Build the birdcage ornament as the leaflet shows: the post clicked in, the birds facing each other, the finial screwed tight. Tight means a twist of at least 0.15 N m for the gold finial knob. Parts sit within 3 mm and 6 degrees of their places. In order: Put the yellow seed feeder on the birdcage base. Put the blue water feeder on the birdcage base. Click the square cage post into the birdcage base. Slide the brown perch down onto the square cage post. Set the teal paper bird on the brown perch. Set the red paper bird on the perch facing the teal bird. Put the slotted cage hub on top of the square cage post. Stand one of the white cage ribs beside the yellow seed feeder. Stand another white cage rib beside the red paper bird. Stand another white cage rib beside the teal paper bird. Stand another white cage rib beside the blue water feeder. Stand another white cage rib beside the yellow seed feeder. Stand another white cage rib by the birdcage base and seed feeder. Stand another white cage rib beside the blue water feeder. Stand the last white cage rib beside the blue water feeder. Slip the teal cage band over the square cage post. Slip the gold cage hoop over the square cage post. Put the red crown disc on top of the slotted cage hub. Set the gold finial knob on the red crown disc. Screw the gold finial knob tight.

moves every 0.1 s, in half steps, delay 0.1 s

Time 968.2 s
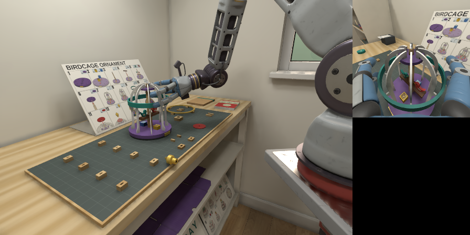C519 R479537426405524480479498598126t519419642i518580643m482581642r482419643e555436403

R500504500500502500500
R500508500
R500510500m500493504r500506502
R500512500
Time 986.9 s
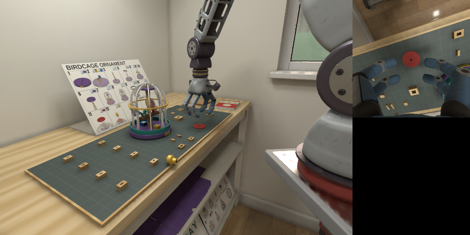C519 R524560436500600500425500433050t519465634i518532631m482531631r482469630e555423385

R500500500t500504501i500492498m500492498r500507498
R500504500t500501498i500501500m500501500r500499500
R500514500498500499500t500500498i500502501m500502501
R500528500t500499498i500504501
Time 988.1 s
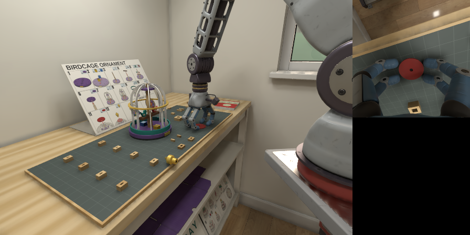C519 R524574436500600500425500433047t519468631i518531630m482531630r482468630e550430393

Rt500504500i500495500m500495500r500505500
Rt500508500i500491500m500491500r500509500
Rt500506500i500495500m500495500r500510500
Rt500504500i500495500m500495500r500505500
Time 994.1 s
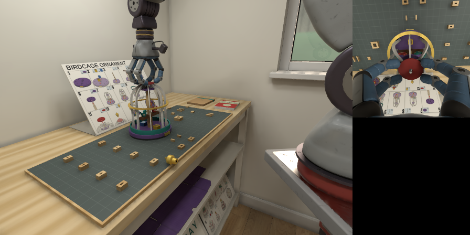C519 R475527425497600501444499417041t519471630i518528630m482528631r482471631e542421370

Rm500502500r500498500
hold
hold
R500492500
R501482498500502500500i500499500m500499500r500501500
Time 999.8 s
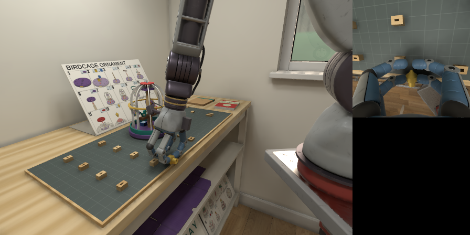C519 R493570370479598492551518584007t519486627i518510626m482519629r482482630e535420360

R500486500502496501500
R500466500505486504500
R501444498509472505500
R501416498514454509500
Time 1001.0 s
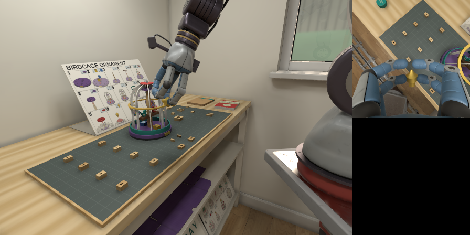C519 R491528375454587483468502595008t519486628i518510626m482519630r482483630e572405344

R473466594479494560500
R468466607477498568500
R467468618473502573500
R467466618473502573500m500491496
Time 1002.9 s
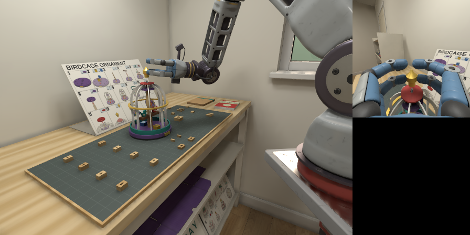C519 R475511425408487464464500593008t519486628i518510627m482519630r482483630e553438404

R500508500
R500510500
R500512500
R500510500
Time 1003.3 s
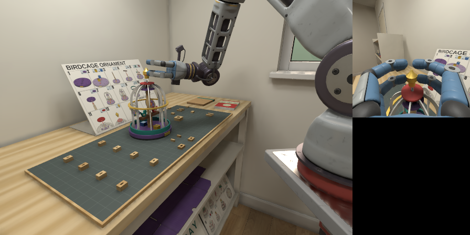C519 R475513425408486464464501593008t519486628i518510627m482519630r482483630e553439405

R500508500
R500506500
R500506500
R500506500
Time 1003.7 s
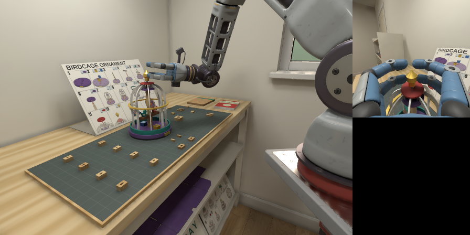C519 R475514425408486464464501593008t519486628i518510627m482519630r482483630e552440406

hold
R500504500
hold
R500500500
hold
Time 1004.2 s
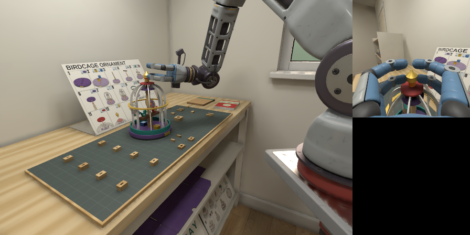C519 R475515425408486464464501593008t519486628i518510627m482519630r482483630e552441406

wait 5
Rt500498501i500502501m500493497r500506497
Rt500493502i500509502m500500499r500499499
Rt500488503i500515504m500507501r500492501
Rt500488503i500515503m500509501r500490501
Rt500492501m500509501r500490501
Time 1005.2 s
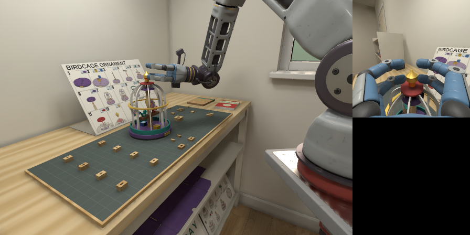C519 R475515425408486464464501593027t519478630i518520630m482522630r482479630e552440406

Rm500505500r500495500
Rt500499500m500502500
Ri500501500
hold
hold
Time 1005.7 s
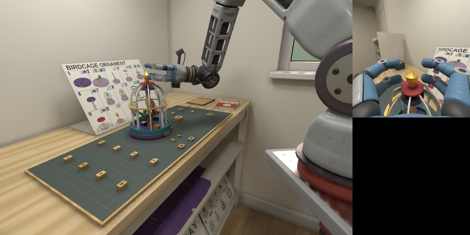C519 R475515425408486464464501593039t519472631i518527630m482528631r482472630e552440406

hold
R500498500505486491500
R496498501510466480500
R493496502521442467500
R492496500535422456500
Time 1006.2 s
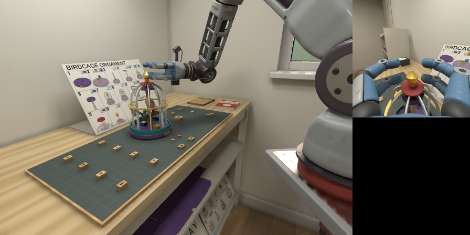C519 R475515425417500444444500583039t519472631i518528630m482528631r482472630e552441406

R494496500548412454500
R493500502555410459500
R493504502560408469500
R496506501563406478500
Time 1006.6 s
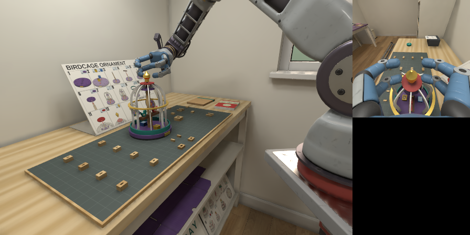C519 R475516424470546416406499533039t519472631i518528630m482528631r482472630e540446405

R496506501566406491500
R493506502568406503500
R491508501567406515500
R491510501564406524500
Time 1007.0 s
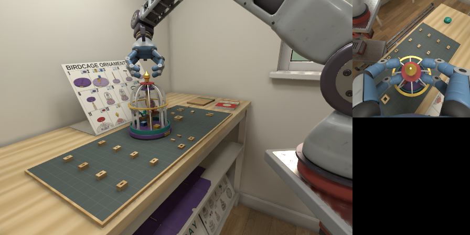C519 R475519425515578439403499476039t519472631i518528630m482528631r482472630e530447398

R491510501559406533500
R488508498552404541500
R490508493538400545500
R491508489524396543500
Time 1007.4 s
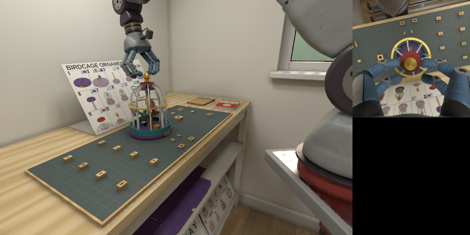C519 R472521427514599490447499415039t519472631i518528630m482528631r482472630e533428376

R494506486513392531500
R497502482505390518500
R502502482501392509500
R505502485499396502500
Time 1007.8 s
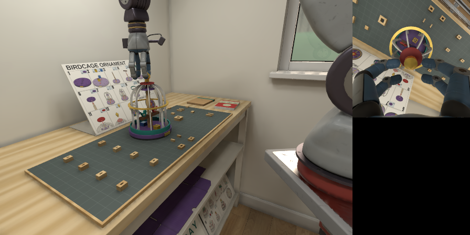C519 R471522425501600500512500401039t519472631i518528630m482528631r482472630e539422371

R504500487500418500500
R503500490500444500500
R504500495500472500500
R501502498500490500500
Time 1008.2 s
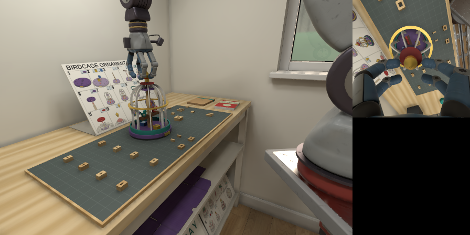C519 R472522423500600501560500420039t519472631i518528630m482528631r482472630e541421369

R500500500
hold
Rt500502500i500498500m500498500r500502500
Rt500505500i500495500m500495500r500505500
R501500503t500502499i500497499m500497499r500503499
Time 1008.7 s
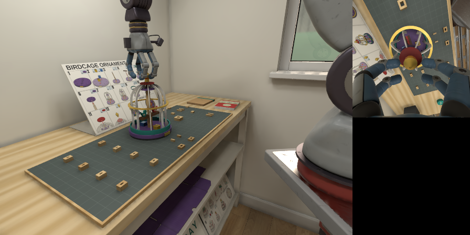C519 R472522423500600501561500421039t519472631i518527630m482528631r482472630e541421369

Ri500499500m500499500r500501500
Rt500499500m500499500
Rt500501499i500497499m500496499r500503499
Rt500500501i500499500m500499500r500501500
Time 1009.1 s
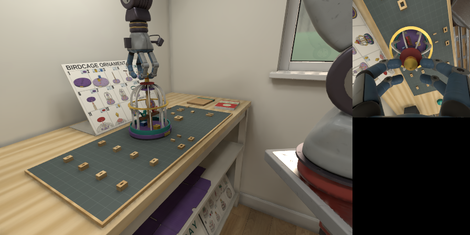C519 R472522423500600501561501421034t519475630i518525630m482525630r482475630e541421369

Rt500501500
Rt500503499i500497499m500497499r500503499
Rt500501500i500499501m500499501r500501501
Rt500504501i500496501m500496501r500504501
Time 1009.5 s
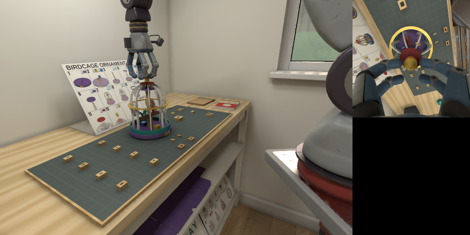C519 R472522423500600501561501421029t519477630i518522630m482522630r482478630e541421369

Rt500504501i500496501m500496501r500504501
Ri500495500m500495500r500505500
Rt500504500i500495500m500495500r500505500
Rt500500499i500497499m500498499r500502499
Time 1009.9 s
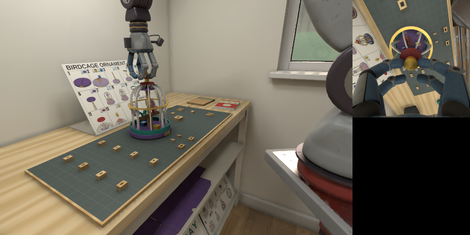C519 R472522423500600501561501421023t519480631i518519631m482518631r482482631e541421369

Rt500502498i500494497m500496498r500504498
R498500499500508500500t500504497i500492495m500494496r500506496
R496500507500548500500r500505497
R493500515500594500500t500507498i500490496m500494498r500506498
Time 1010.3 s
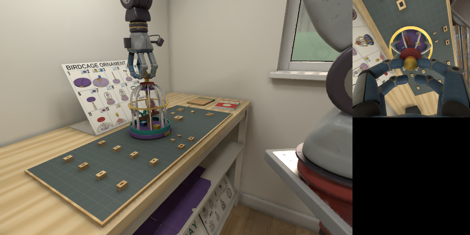C519 R472522423500600501557500418021t519480630i518518630m482513628r482487628e541421369

R495500517500620500500
R498500518500624500500
R502500520500624500500
R507500519500624500500i500491496m500500501r500499500
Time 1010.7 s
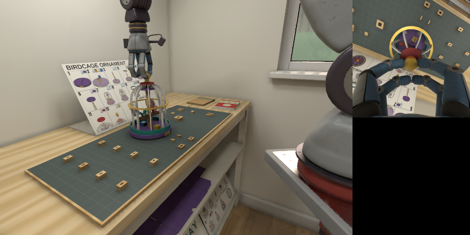C519 R471522426500600500478500402021t519481631i518518631m482508627r482492627e539422371

R510500516500624500500t500504498i500492497m500502501r500498501
R512500514500624500500i500493497m500503501r500497502
R515500511500626500500t500503498i500494497m500504501r500497502
R518500508500626500500t500502499i500495498m500504501r500496502
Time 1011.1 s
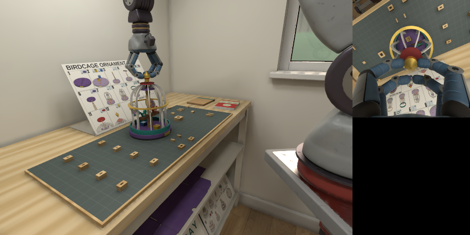C519 R474522430500600500406500466021t519481631i518518631m482511628r482489628e540422373

R518500502500624500500m500503501
R520500498500624500500
R519500493500624500500t500504498i500494497m500499500r500501499
R518500491500624500500t500505498i500492497m500497499r500503499
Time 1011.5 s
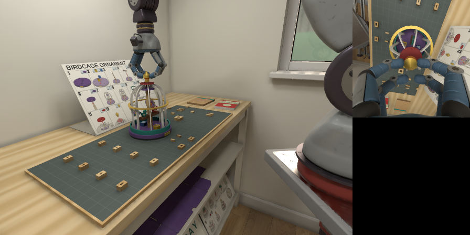C519 R477522430500600500409500541022t519480631i518518631m482513629r482487629e542421372

R514500488500624500500t500506497i500491496m500496498r500504498
R511500485500626500500i500490495m500496498r500504498
R507500483500626500500i500490496
R503500482500624500500i500491496m500499500r500501500
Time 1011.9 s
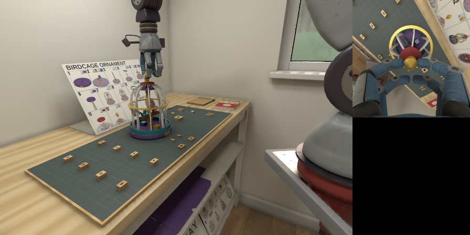C519 R480522427500600500475500597021t519481631i518518631m482509627r482491627e544420370

R498500480500624500500t499505498i500492497m500501501r500499501
R495500482500624500500t499505498i500493497m500502501r500498501
R490500484500626500500t500504498i500494497m500503501r500497501
R488500486500626500500t500503499i500495498m500503502r500497502
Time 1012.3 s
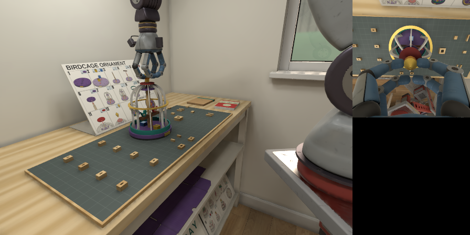C519 R479522423500600500559500581021t518480631i518517631m482510628r482490628e545418368

R485502489500624500500i500496499m500503502r500497502
R483500493500624500500t500502499i500497499m500501501r500498501
R482500498500624500500t500501499i500499499m500499499r500501499
R483502501500608500500t500499500i500500499
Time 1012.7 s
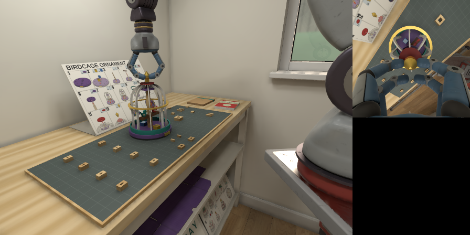C519 R475522421500600500600500494022t518480631i518518631m482512629r482487629e543419368

R496502499500526500500m500500499r500501499
R509500497500438500500t500499500i500501500r500499500
R517500499500388500500t500499500m500502500r500498500
R517500505500376500500t500497500i500503500m500503500r500496500
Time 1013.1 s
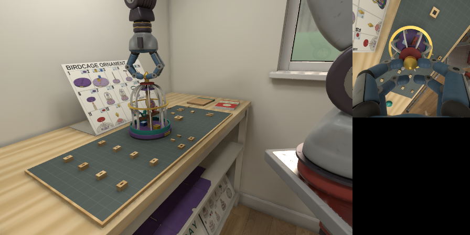C519 R476522421500600500600500504024t518479631i518519631m482512628r482488629e543419367

R518500510500374500500t500495500i500506500m500508501r500492501
R515500513500374500500t500498500i500505500m500509502r500492502
R512500514500376500500i500502500r500493502
R507500517498376499500t500502500r500496501
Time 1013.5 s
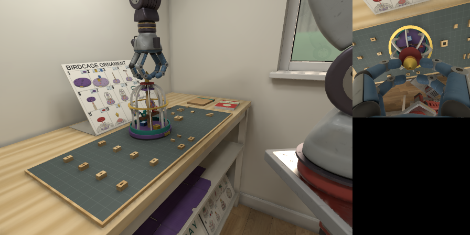C519 R479522423500600500559500580033t518475631i518524631m482520630r482480630e545418368

R505500518498376499500m500502501
R500500519500376500500
R497498518500374500500
R493500517500374500500m500501500
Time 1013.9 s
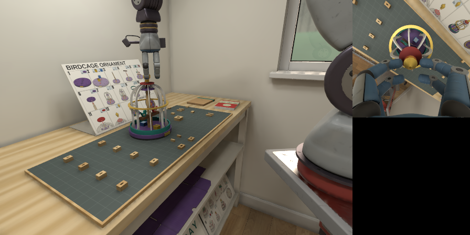C519 R480522427500600500476500597031t518477631i518524631m482522631r482478630e545419370

R489502515500376500500
R486500512500376500500
R482500509500376500500
R482500505500376500500
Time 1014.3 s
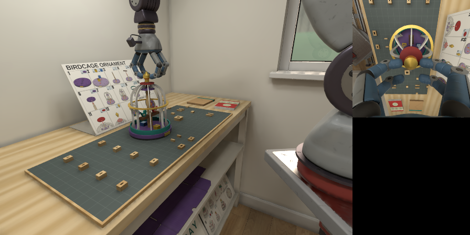C519 R477522430500600500409500542031t518477631i518524631m482523631r482478630e543421372

R482502498500376500500
R480500496500374500500
R483498493498374499500
R485500489498376499500
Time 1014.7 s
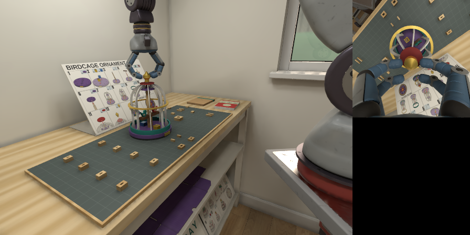C519 R473522430500600500410500456031t518477631i518524631m482523631r482477630e540422372

R488500486500376500500
R490500484499376502500
R495500482499376502500
R500500481500376500500t500502500i500498500m500498500r500502500
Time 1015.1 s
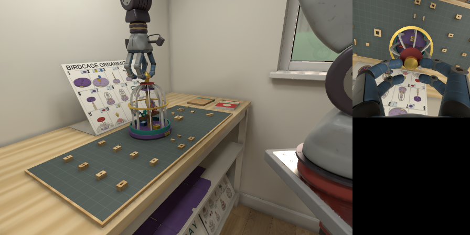C519 R471522426500600500488500401031t518477631i518524631m482523631r482477630e539422371

R504500480500376500500t500505500i500495500m500495500r500505500
R507500483500384500500i500495500
R505500491500424500500t500504500i500495500m500495500r500505500
R501500496t500499499i500499499m500499499r500501499
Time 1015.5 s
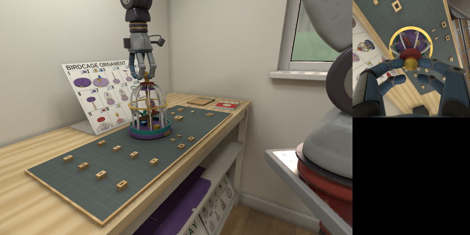C519 R472522423500600500560500420023t518480631i518520631m482518631r482482630e541421369

Rt500501498i500496497m500497498r500503498
R500500500500500500500t500503497i500493496m500494497r500505497
R500500500t500505497i500492496m500494497r500506497
Rt500506498i500491497m500494498r500506498
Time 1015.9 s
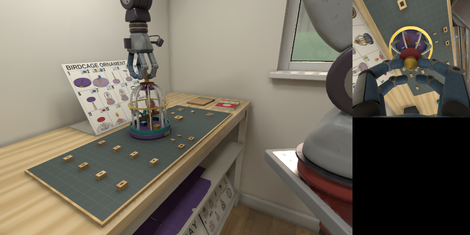C519 R472522423500600500562500421022t518480630i518518630m482514628r482486628e540421369

R499498502500508500500t500506498m500496499
R496500507500550500500i500491497r500503500
R494500513500594500500t500506498m500498500
R495500517500618500500
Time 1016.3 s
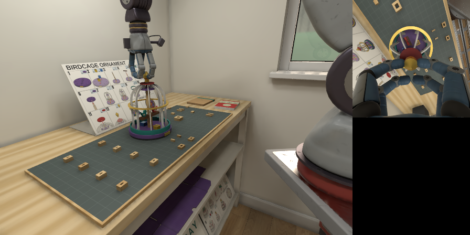C519 R472522424500600500542500409021t518481630i518518630m482510627r482491627e540421369

R498500518500624500500
R502500520500626500500t500505498i500492497m500501501r500499501
R507500519500626500500t500504498i500494497m500503501r500497501
R510500516500624500500t500503499i500495498m500504502r500496502
